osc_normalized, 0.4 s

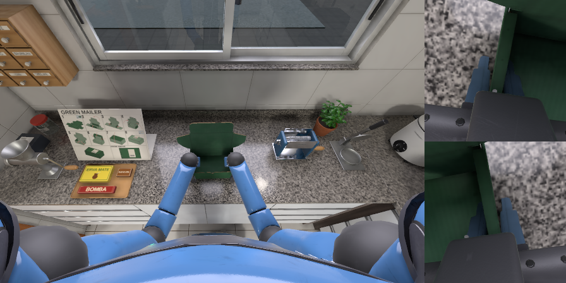R 524 -123 24, 44 -8 -90, 1 -100 9, 17. L 524 112 23, 43 9 -90, 3 -100 -9, 17. Base. Head -1 56. Camera 91 -1 851, 57 -1 -82, -1 -100 0

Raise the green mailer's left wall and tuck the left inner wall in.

[0.006, 0.002, 0.026, 0.024, -0.001, -0.002, 0.27, -0.002, -0.005, 0.042, -0.028, -0.006, -0.002, 0.27, 0.000, 0.000, 0.000, 0.000, 0.000]
